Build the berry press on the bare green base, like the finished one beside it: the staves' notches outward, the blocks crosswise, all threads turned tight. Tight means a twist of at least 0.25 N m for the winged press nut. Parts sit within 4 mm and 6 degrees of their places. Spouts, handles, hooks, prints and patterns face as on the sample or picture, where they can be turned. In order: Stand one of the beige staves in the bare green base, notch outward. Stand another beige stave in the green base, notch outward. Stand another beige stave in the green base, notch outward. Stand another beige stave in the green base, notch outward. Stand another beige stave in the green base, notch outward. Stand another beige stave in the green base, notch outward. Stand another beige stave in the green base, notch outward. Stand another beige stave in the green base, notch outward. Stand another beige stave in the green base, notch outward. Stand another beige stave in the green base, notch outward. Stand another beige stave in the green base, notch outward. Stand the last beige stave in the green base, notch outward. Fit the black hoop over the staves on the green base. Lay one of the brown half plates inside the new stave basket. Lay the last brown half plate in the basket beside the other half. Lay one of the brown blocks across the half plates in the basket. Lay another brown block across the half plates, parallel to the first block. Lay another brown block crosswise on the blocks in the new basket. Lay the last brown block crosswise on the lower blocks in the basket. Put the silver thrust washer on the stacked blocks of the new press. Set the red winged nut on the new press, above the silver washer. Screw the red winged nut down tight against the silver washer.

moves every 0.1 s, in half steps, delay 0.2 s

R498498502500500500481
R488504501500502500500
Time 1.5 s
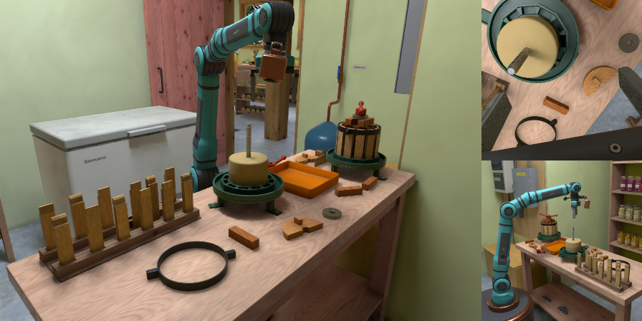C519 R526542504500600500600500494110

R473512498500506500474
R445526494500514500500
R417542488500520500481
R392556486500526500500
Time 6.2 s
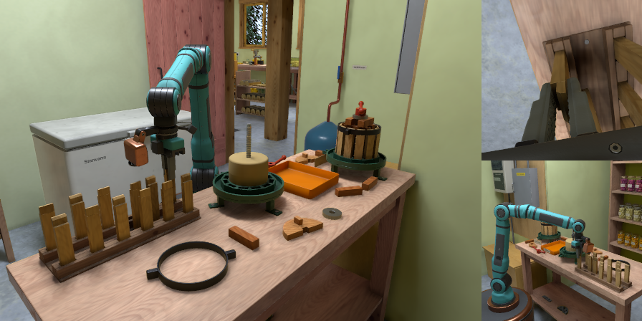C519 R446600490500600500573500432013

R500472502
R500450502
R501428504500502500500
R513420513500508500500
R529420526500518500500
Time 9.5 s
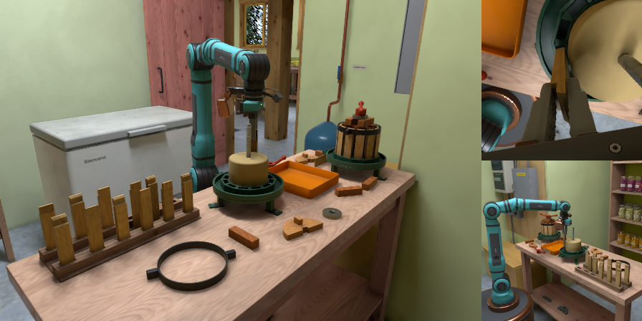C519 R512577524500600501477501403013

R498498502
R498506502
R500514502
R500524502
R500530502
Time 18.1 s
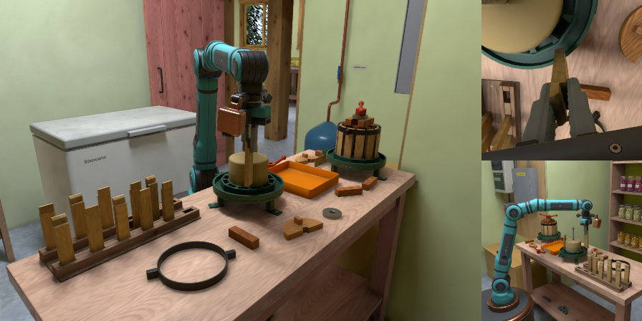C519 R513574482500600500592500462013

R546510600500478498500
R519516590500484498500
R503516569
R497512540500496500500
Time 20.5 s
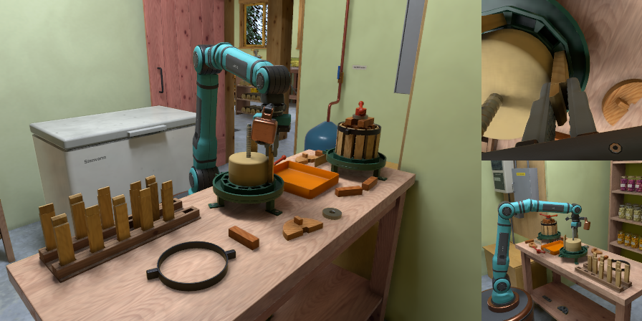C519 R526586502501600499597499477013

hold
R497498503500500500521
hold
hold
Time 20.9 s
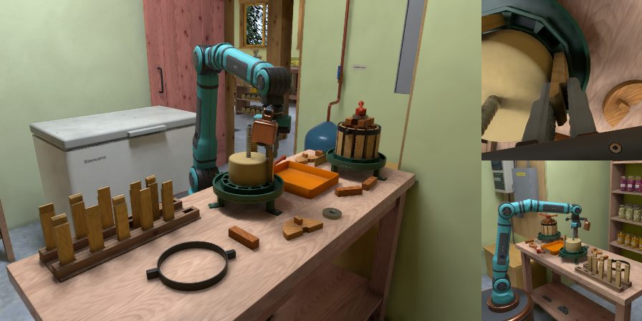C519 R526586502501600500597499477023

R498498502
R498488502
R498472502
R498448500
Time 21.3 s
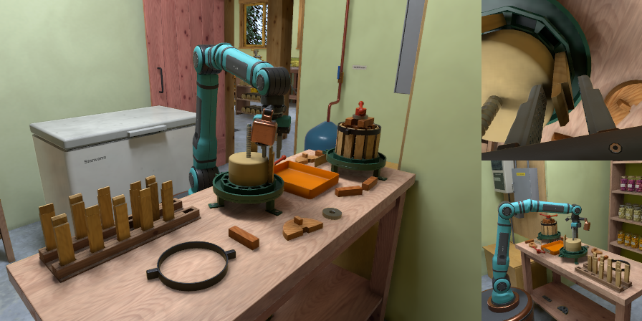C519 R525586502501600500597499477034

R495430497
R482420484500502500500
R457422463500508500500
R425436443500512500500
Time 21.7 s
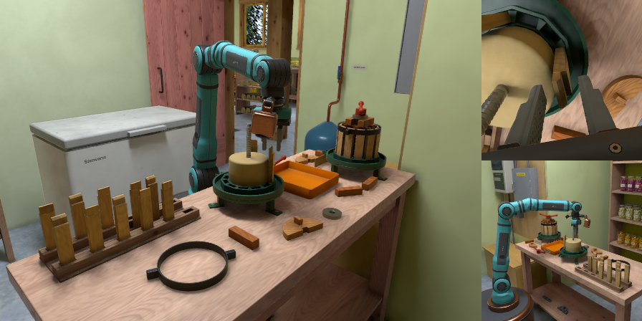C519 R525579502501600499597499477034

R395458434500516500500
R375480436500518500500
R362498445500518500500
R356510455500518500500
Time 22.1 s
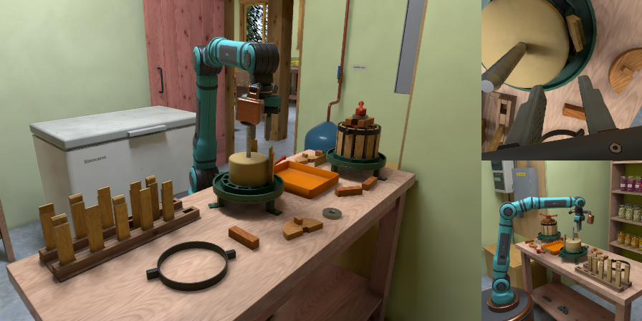C519 R511569492501600500595499470034

R354520462500518502500
R352526464498518502500
R353530466498518502500
R353532468498518502500
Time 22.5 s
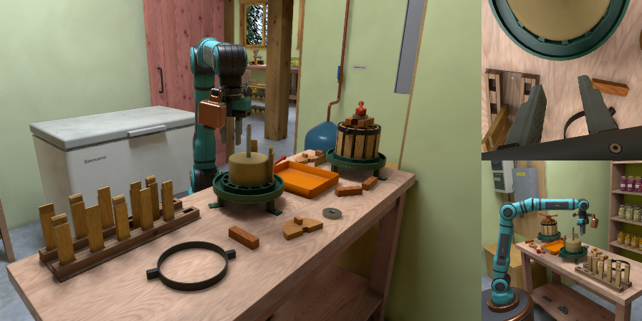C519 R491571485501600500592499461034

R353532468500518502500
R355534466500518502500
R356536463500518502500
R362538464500518502500
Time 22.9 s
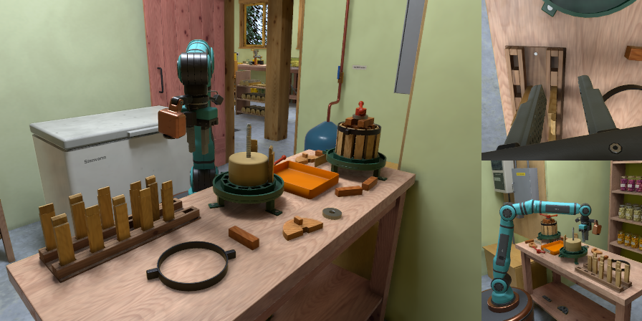C519 R465577479501600500587500451034

R371540464500518502500
R390538470498514500500
R417534478498510500500
R448524487
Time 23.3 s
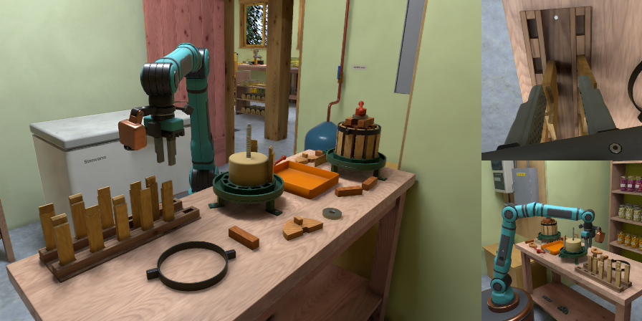C519 R443584472500600500582500443034

R472512496
hold
hold
hold
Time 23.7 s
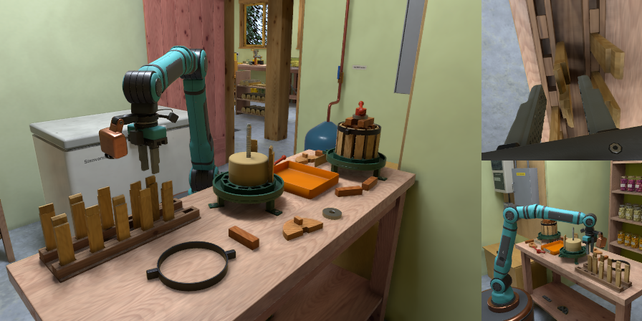C519 R437587471500600500581500441034

hold
hold
R502498502
R504498501
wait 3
R500498502
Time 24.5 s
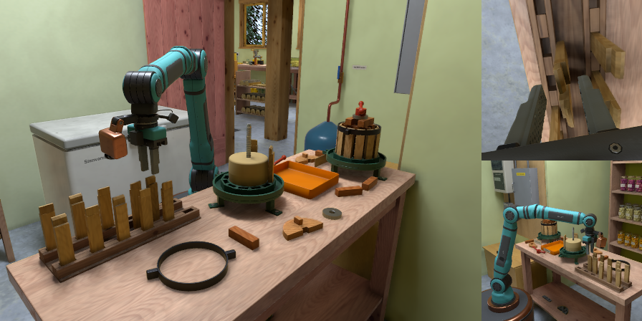C519 R437587471500600500581500441034

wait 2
R500512502
R502528502
R502550502
R500562502
R500556502
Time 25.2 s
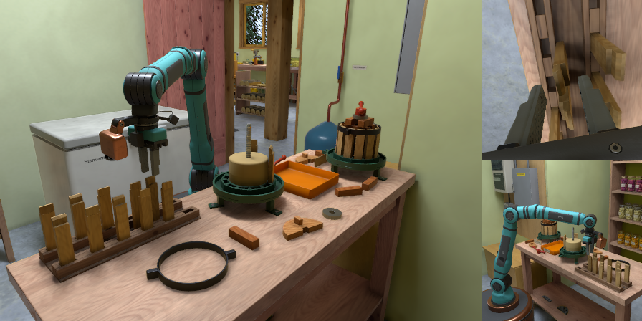C519 R437590471500600500581500441034

R500544502
R500522502
hold
hold
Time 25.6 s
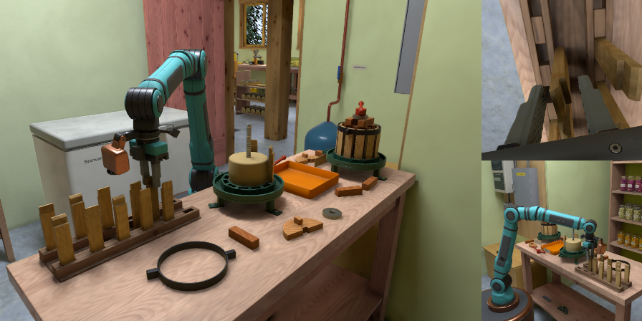C519 R437598470500600500581500441034

R500498502500500502466
hold
hold
hold
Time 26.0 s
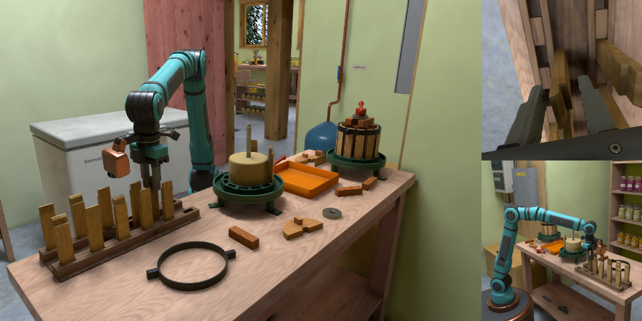C519 R437600471500600500581500441020

R500494502
R500480502
R500458502
R502424508500498500500
R506396515500496500500
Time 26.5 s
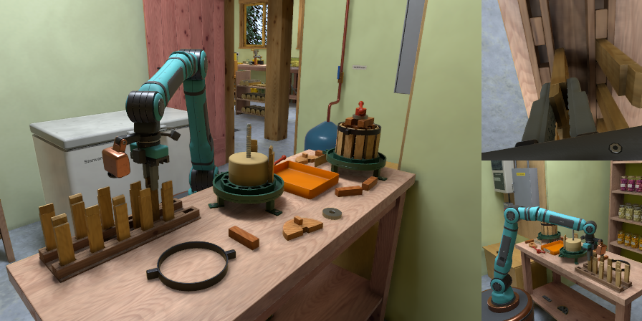C519 R437599470499600500581500441013

R516376533500488500500
R530372553500482500500
R547380571500476500500
R560388585500474498500
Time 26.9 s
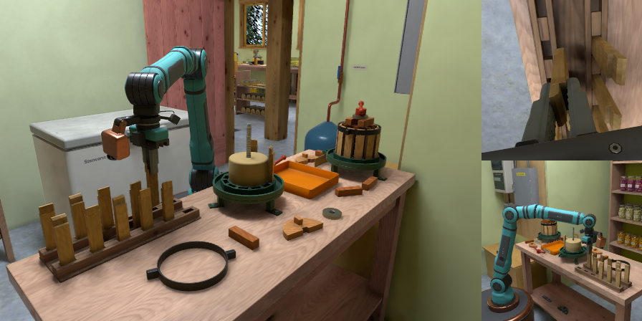C519 R439583473499600500583500444013

R570400593500472498500
R579408595502472498500
R589418594502472500500
R597424593502472500500
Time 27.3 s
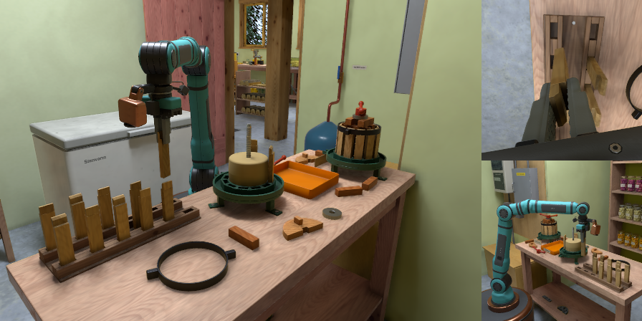C519 R447567484500600499589500455013

R604432589500472500500
R612438585500472498500
R619444580500472498500
R625452572500472498500
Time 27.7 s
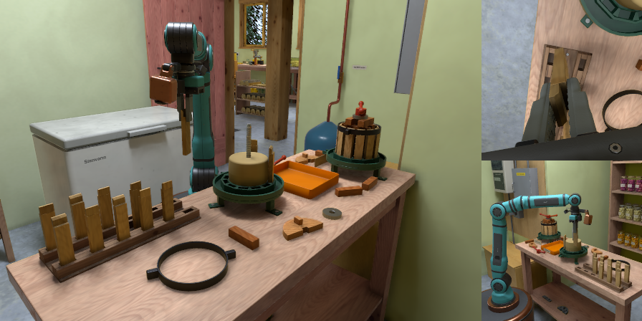C519 R462555499499600500595500469013

R634460564500474500500
R638468557502474500500
R644476547502474498500
R646486538502472498500
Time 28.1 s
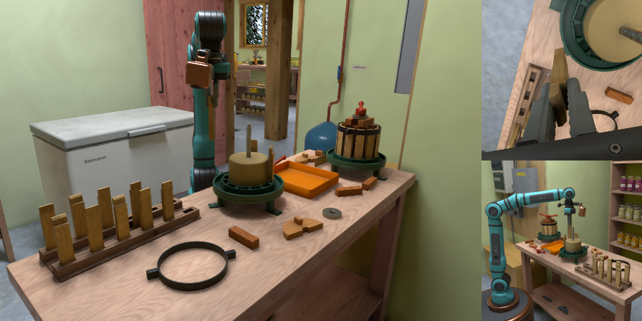C519 R484546512499600499599501486013

R648500528500472498500
R648516518500472498500
R643540504500472498500
R630564493502472498500
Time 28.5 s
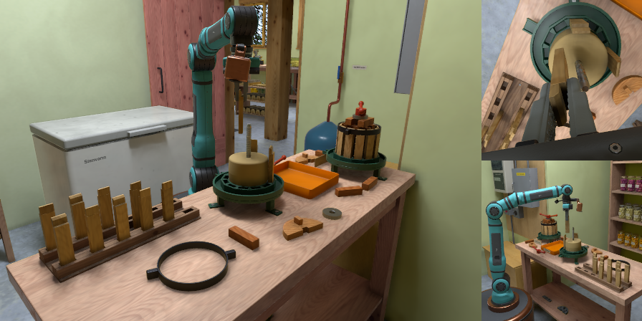C519 R507544518500600500600501502013

R598592482502474498500
R564614473502474498500
R524624470500476498500
R493622471500478498500
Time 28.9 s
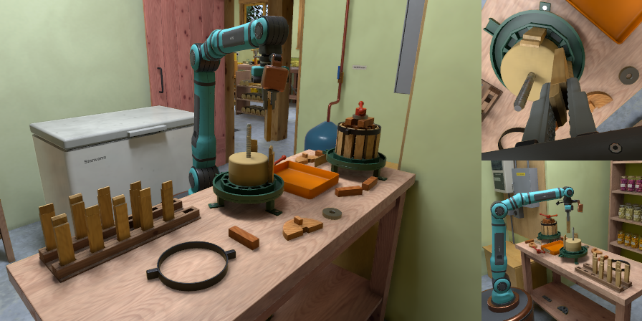C519 R527555517500600500599500517013

R479598478498484498500
R475570487
R482540494
hold
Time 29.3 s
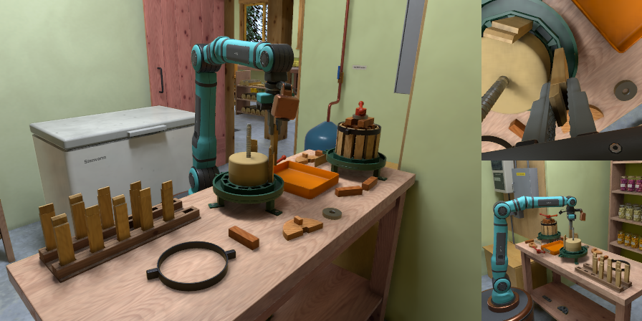C519 R528572512501600501596499528013

hold
hold
hold
hold
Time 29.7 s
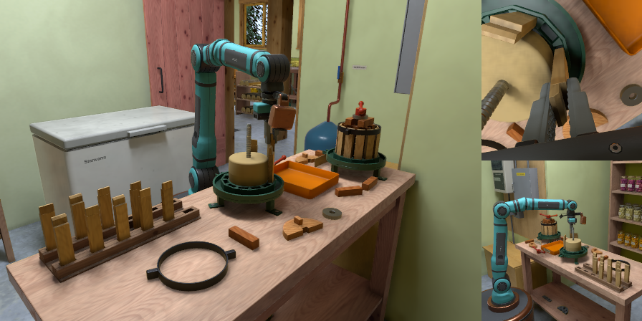C519 R526578511501600500596499529013

hold
R497496503
hold
R495496503
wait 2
R498496500
hold
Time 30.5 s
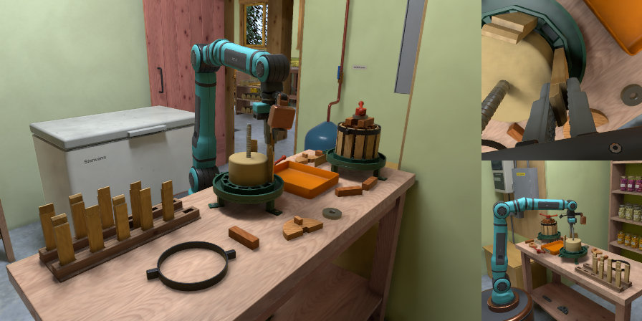C519 R525578512501600500596499529013

R498498500
R498506502
R499516504
R499524504
R498530502
R498532502
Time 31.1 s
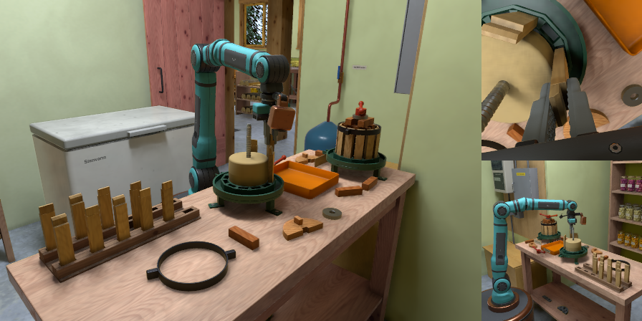C519 R525579511501600500596499529013

R498532502
R498526502
R498518502
hold
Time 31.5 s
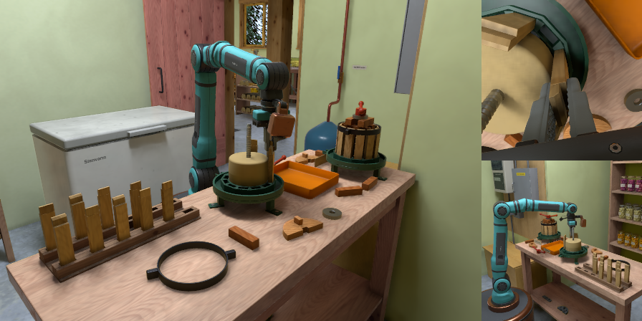C519 R525584512501600500596499529013

R498504500
hold
hold
R498500502500500500521
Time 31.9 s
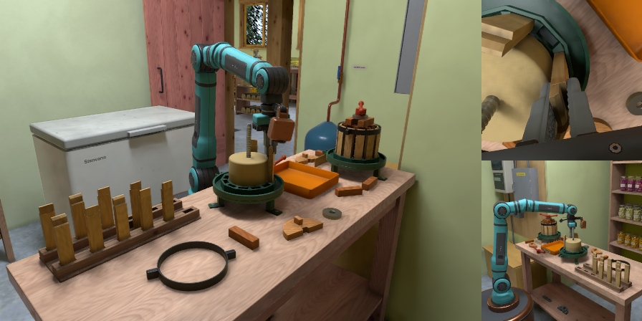C519 R525587512501600500596499529013

hold
hold
hold
R498486502
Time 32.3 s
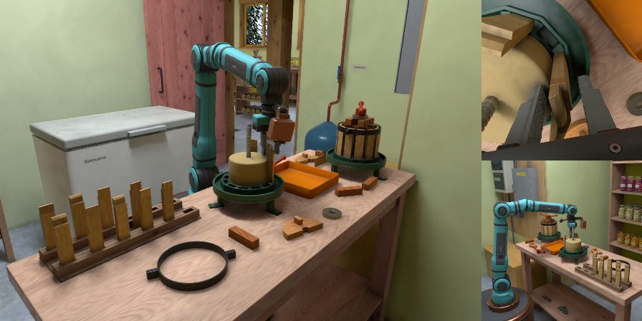C519 R526587512501600500596499529034

R498470500
R498448500
R497430497
R493422479500508500500
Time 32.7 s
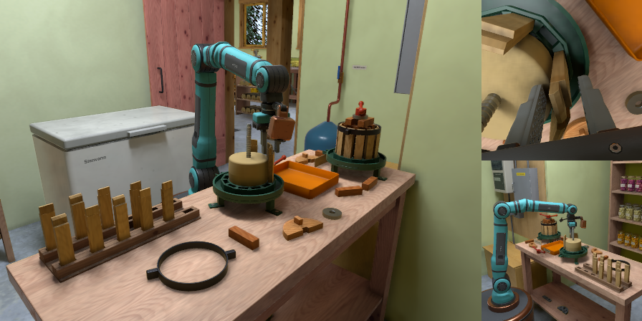C519 R526584511501600500596499529034

R484424448500518500500
R463438420500532500500
R436458402500540500500
R409478400500546500500
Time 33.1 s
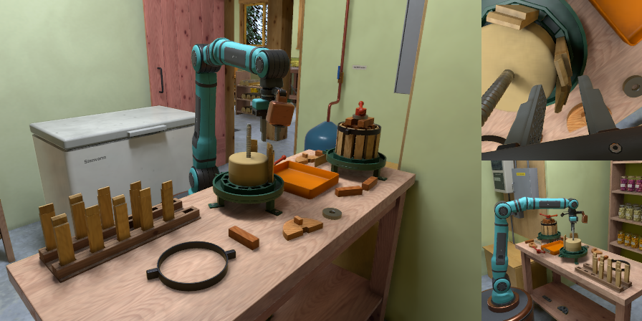C519 R524572505501600500598499522034

R388496407500546500500
R376508417500548502500
R369514427500548502500
R364520435500548502500
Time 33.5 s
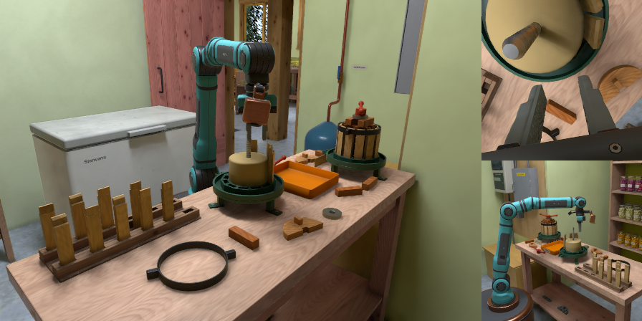C519 R511570491501600500600499499034

R361522439498548502500
R361526441498548502500
R362528445498548502500
R362532445498546500500
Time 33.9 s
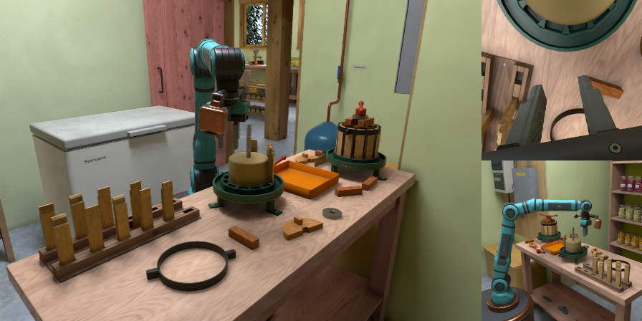C519 R487574479500600500595500469034

R362536445500546500500
R369540446500546502500
R378546450500544502500
R398546458498536502500
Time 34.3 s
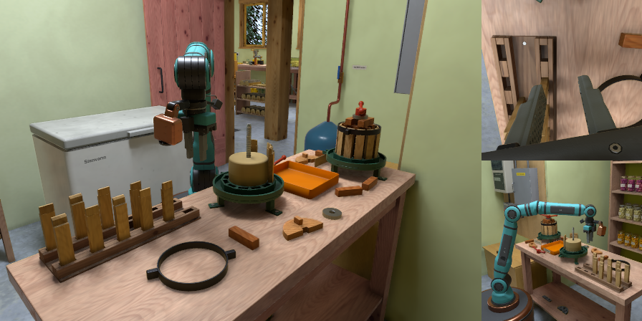C519 R467579471501600500586499448034

R425540468498524502500
R452528480
hold
R491504498500502500500
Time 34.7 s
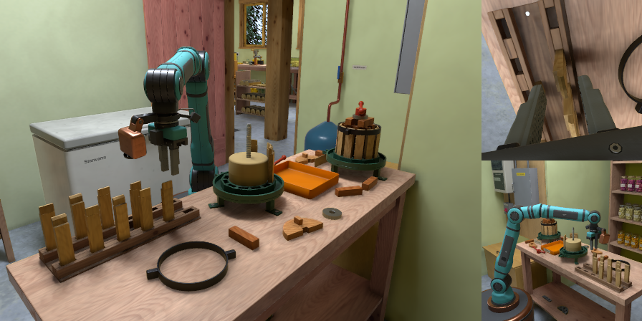C519 R451587463500600500574500433034

hold
hold
hold
hold
hold
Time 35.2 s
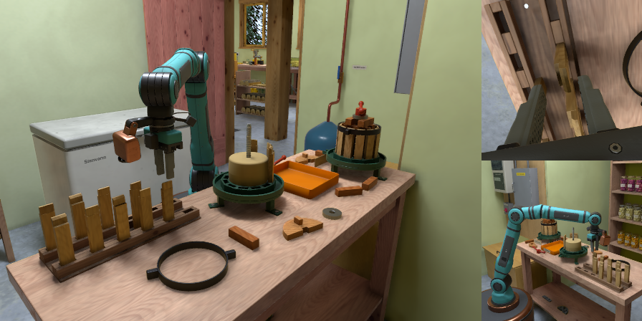C519 R450587463500600500573500432034

hold
R502498502
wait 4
R498512502
R498528502
R498548502
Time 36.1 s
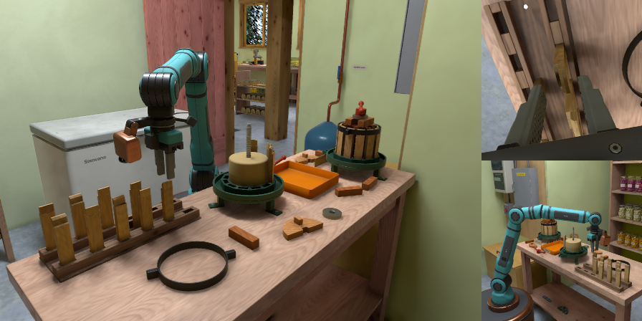C519 R450588463500600500573500432034

R500560502
R500556502
R500544502
R500524502498500500500
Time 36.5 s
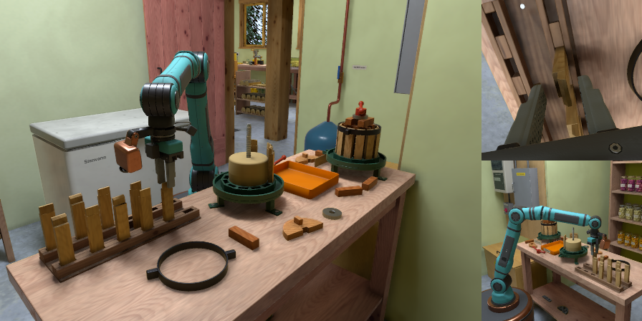C519 R450596463500600500573500432034

hold
hold
R500498502500500500466
hold
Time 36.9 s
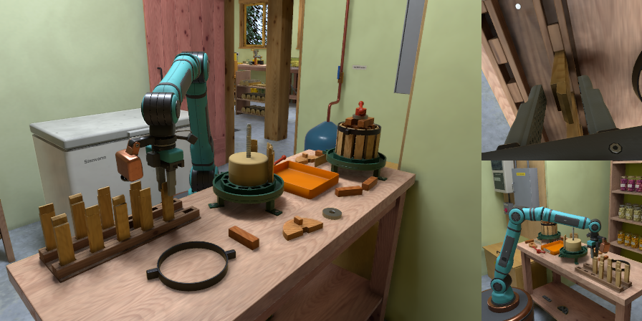C519 R450600463500600500573500432034

hold
hold
R500494502
R500480502
R500460502
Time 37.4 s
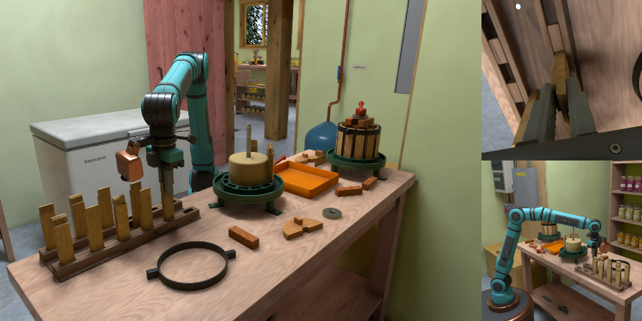C519 R450600463500600500573500432013

R501436506
R507420513500502500500
R521412538500508500500
R538414569500516500500
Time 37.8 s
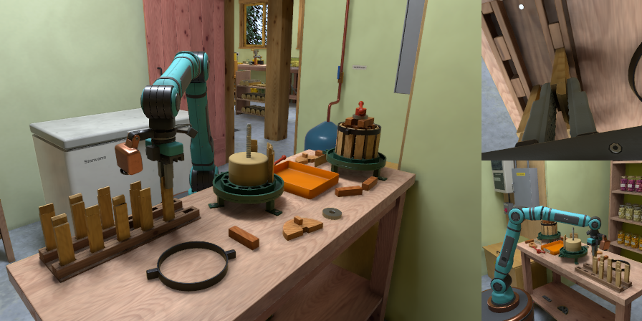C519 R450594463500600500573500432013

R555424598500522500500
R564440617500526500500
R570456626500526500500
R571468631500526500500
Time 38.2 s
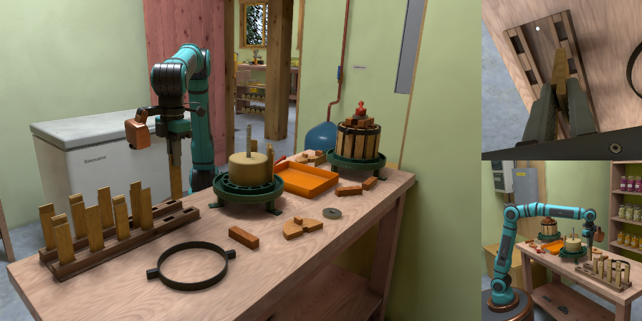C519 R456581473500600500567500426013

R572476635502526500500
R574482635502528500500
R577488632502528500500
R583490629502526500500
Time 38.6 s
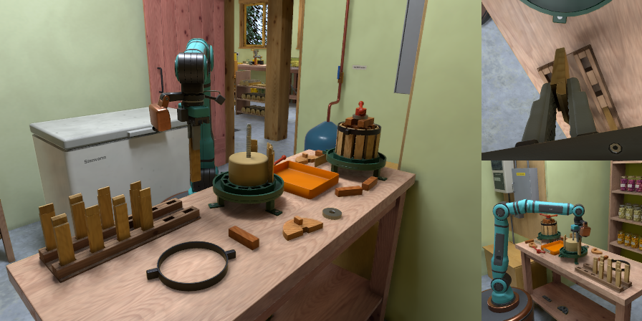C519 R469576497499600500554500416013

R592492623502526500500
R600494613502526500500
R610500588502526500500
R614508560500524500500
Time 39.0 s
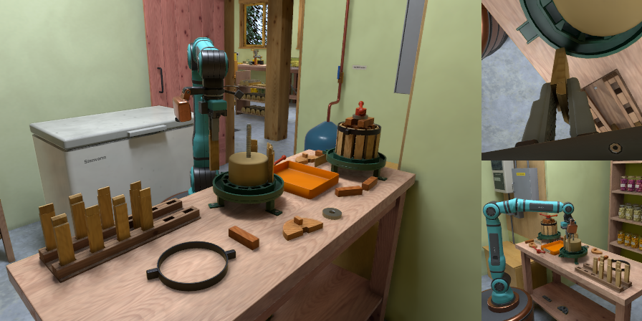C519 R481575514499600500542501409013

R597514531
R574516512500510498500
R544510502
hold
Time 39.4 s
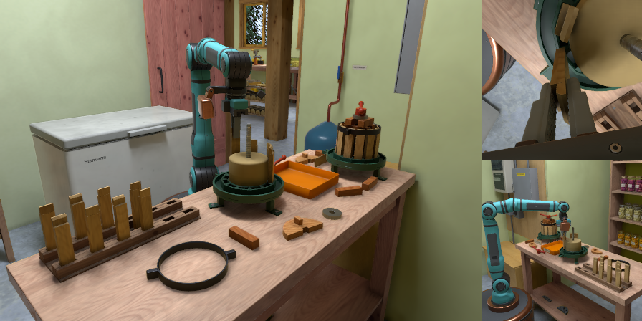C519 R499576524499600500530501405013

R507500503
R500498502
hold
hold
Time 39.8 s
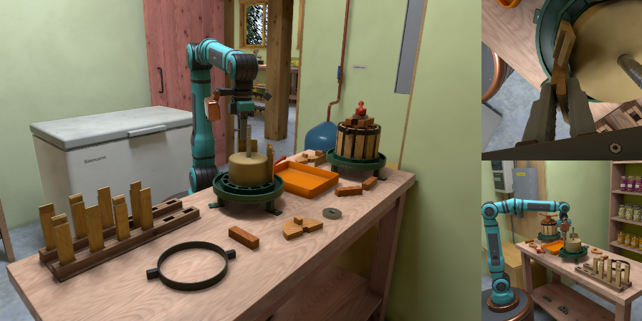C519 R502577524500600500529500404013

hold
hold
R496498501
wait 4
R500506502
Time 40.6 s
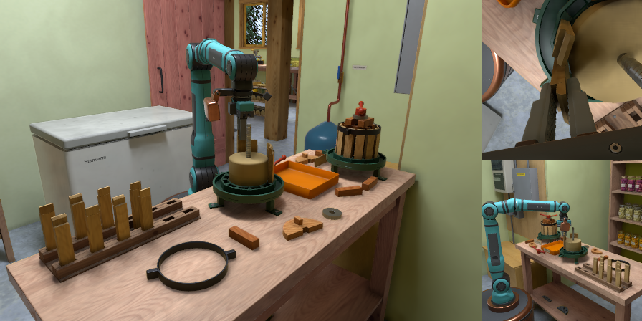C519 R502577524500600500529500404013

R500514502500500502500
R500526502
R498532502
R498532502
R498530502
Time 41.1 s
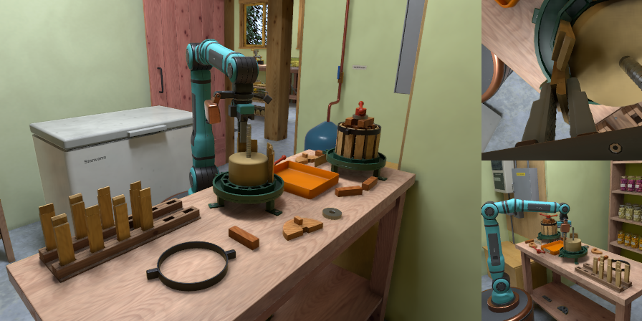C519 R502581524499600501529501404013

R498524502
R498520502
hold
R498504502
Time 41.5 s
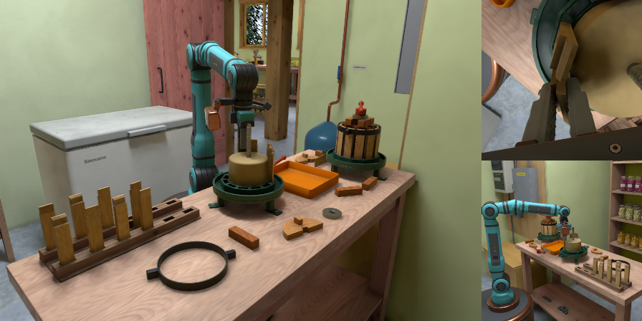C519 R502586524499600501529501404013

hold
hold
R498500502500500500521
hold
hold
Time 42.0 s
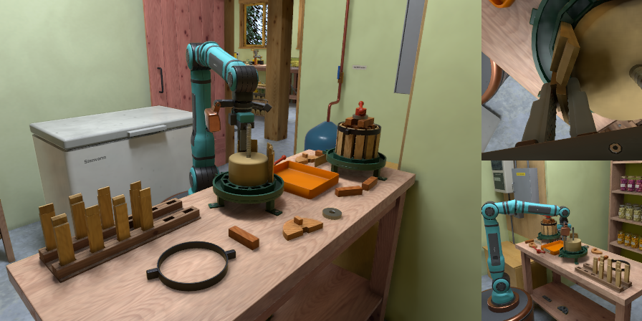C519 R502586524499600501529501404014

hold
R500488502
R500470502
R498450498
